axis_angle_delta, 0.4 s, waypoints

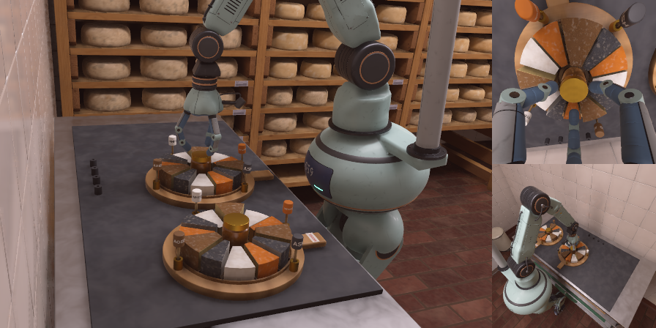R 384 -45 919, 0 0 -100, 66 75 0, 53, tips 0 -35 146, 30 17 146, -29 17 145. Base. Camera 699 1046 1359, -34 -85 -39, -94 34 8

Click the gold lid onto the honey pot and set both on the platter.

position: -4.3 0.5 8.5; rotation: 0.11 0.97 -0.21 0.1; gripper: 6.0; thumb: 0.0 -0.2 0.1; index: 0.3 0.2 0.1; middle: -0.3 0.2 0.1
base: 0.0 0.0 0.0
